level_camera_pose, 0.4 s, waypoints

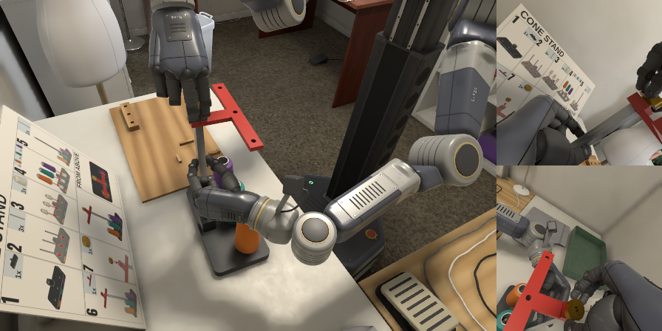R -72 309 422, 0 100 0, 22 0 -98, 27, tips 15 23 124, 24 65 125, 7 65 125, -10 40 66, -22 39 60. L -70 432 418, -39 0 92, 92 -1 39, 1, tips 16 -36 125, 16 -58 125, 7 -45 63, -10 -43 56, -22 -42 51. Base. Camera 663, 2 72 69, 100 -3 0
R482577355500600500522500402027t500500500i500500500m500500500r500500500l500500500 L482608355461500592592499539001t500500500i500500500m500500500r500500500l500500500 B500500500

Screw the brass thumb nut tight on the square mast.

R482578355500600500466500406021t500505499i500497499m500497499 L483609354461501592592499539000t499470487i506530484r500501500
